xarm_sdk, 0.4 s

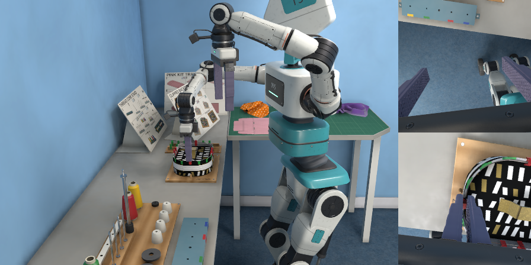R 493 -88 105, 0 0 -100, -28 -96 0, 7. L 430 329 463, 0 0 -100, 0 -100 0, 128. Base. Camera 705 1496 790, -15 -93 -34, -98 18 -4
right.set_servo_cartesian([492.6, -88.4, 105.2, 179.9, 0.0, -16.0])
right.set_gripper_position(46)
left.set_servo_cartesian([430.5, 329.3, 463.0, 180.0, 0.0, 0.0])
left.set_gripper_position(850)
base.move(0.0, 0.0, 0.0)

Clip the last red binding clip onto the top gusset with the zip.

right.set_servo_cartesian([492.5, -88.4, 99.6, 179.9, 0.0, -16.0])
right.set_gripper_position(139)
left.set_servo_cartesian([430.4, 329.4, 462.9, 179.9, 0.0, 0.0])
base.move(-0.2, 0.0, 0.0)
